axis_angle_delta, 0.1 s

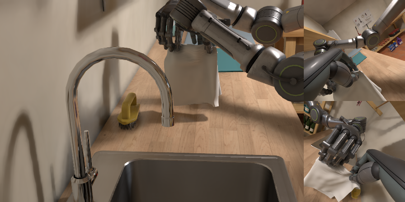R 771 -272 230, 5 26 -96, 18 95 26, 0, tips 18 45 150, 25 62 150, 4 60 151, -15 57 144, -32 60 130. L 662 -250 231, -9 -46 -89, 16 87 -46, 4, tips 18 -47 146, 25 -68 149, 5 -69 148, -15 -65 145, -33 -67 130. Camera 653 1013 527, 15 -92 -35, -99 -14 -4

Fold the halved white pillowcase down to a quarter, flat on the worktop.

right position: 0.0 -0.5 0.0; rotation: 0.14 0.38 0.91 0.7; thumb: 0.1 1.8 -0.5; index: -0.1 -0.9 -0.3; middle: 0.1 -0.6 -0.3; ring: 0.0 0.0 0.0; little: 0.0 0.0 0.0
left position: 0.0 -0.6 0.0; rotation: -0.94 -0.19 0.28 1.4; gripper: 0.0; thumb: 0.1 -0.6 -0.2; index: 0.0 0.6 -0.2; middle: 0.0 0.0 0.0; ring: 0.0 0.0 0.0; little: 0.0 -0.1 0.0
